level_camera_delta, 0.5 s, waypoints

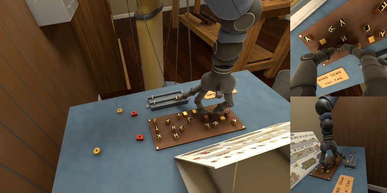R 218 489 432, 0 100 0, -94 0 35, 73, tips 0 -22 176, 15 21 178, -15 125 157. Base. Camera 528, -7 68 73, 100 10 0

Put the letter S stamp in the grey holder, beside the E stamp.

R500501500500500500491t500506500i500494500m500501499 B500500500
